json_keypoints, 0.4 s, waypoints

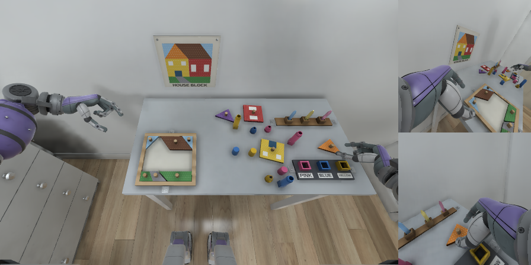R 356 -526 54, 58 41 -70, 58 -81 0, 26, tips 15 18 125, 15 76 125, 7 43 74, -10 40 66. L 424 297 137, -38 -67 -64, -87 50 0, 38, tips 15 -10 124, 15 -83 125, 6 -44 74, -10 -40 66. Base. Head 0 59. Camera 102 0 592, 52 0 -86, 0 -100 0
{"right": {"points": [286.5, -575.2, 138.9, 342.1, -506.6, 54.4, 369.1, -544.4, 54.3], "thumb": [14.9, 18.0, 124.7], "index": [15.0, 75.5, 125.4], "middle": [6.6, 43.2, 73.7], "ring": [-9.7, 40.3, 66.0]}, "left": {"points": [470.4, 377.0, 213.4, 399.1, 311.7, 136.5, 449.7, 282.4, 136.7], "thumb": [15.1, -9.8, 124.4], "index": [15.1, -83.0, 125.4], "middle": [6.4, -43.6, 73.9], "ring": [-9.9, -40.0, 66.0]}, "base": [0.0, 0.0, 0.000], "head": [0.001, 1.029]}

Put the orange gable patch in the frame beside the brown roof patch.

{"right": {"points": [286.3, -577.4, 135.8, 348.2, -514.8, 51.1, 371.2, -554.7, 50.9], "thumb": [15.0, 17.9, 124.7], "index": [15.2, 75.4, 125.3], "middle": [6.6, 43.3, 73.5], "ring": [-9.7, 40.3, 65.8]}, "left": {"points": [470.6, 377.0, 212.9, 399.1, 312.2, 135.7, 449.8, 282.8, 135.6], "thumb": [15.1, -9.7, 124.5], "index": [15.1, -83.2, 125.4], "middle": [5.7, -43.7, 74.1], "ring": [-9.9, -40.0, 66.2]}, "base": [0.1, -0.1, 0.000]}
